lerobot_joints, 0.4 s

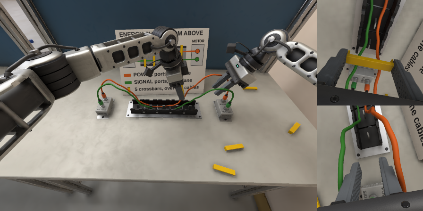R joints 61 51 -57 83 -83 83 -63, 500 -229 138, 1 50 -87, 100 -2 0, 28. L joints 79 4 -82 66 -93 75 148, 501 -87 131, -1 -34 -94, 100 -3 0, 68. Torso joints 483. Base. Head 0 50. Camera 117 0 492, 64 0 -77, 0 -100 0
{"right_j1.pos": 61.0, "right_j2.pos": 50.7, "right_j3.pos": -56.7, "right_j4.pos": 83.2, "right_j5.pos": -82.7, "right_j6.pos": 83.4, "right_j7.pos": -62.8, "right_grip.pos": 26, "left_j1.pos": 78.7, "left_j2.pos": 4.2, "left_j3.pos": -81.5, "left_j4.pos": 65.7, "left_j5.pos": -93.0, "left_j6.pos": 75.1, "left_j7.pos": 147.7, "left_grip.pos": 62, "t1.pos": 482.9, "forward.pos": 0.0, "left.pos": 0.0, "turn_left.pos": 0.0, "pan.pos": 0.1, "tilt.pos": 49.9}

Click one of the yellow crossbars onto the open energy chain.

{"right_j1.pos": 61.0, "right_j2.pos": 50.6, "right_j3.pos": -56.6, "right_j4.pos": 83.1, "right_j5.pos": -82.6, "right_j6.pos": 83.4, "right_j7.pos": -63.0, "right_grip.pos": 26, "left_j1.pos": 78.3, "left_j2.pos": 2.0, "left_j3.pos": -81.9, "left_j4.pos": 63.0, "left_j5.pos": -93.3, "left_j6.pos": 74.4, "left_j7.pos": 147.2, "left_grip.pos": 53, "t1.pos": 482.9, "forward.pos": -0.1, "left.pos": 0.0, "turn_left.pos": 0.0, "pan.pos": 0.1, "tilt.pos": 49.9}
